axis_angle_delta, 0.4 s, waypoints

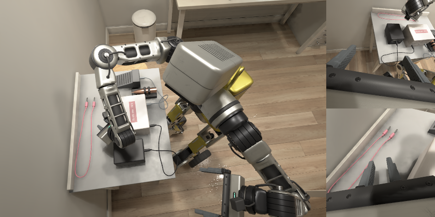R 453 -151 118, 26 -73 -63, -94 -34 0, 28. L 271 284 279, 57 -55 -61, -68 -73 2, 110. Base. Camera 395 217 903, -25 -34 -91, -85 53 3

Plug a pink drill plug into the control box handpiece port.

right position: 0.4 -9.2 0.0; rotation: -0.08 -0.01 -1.00 25.0
left position: 0.0 0.0 0.0
base: 0.0 0.0 0.0
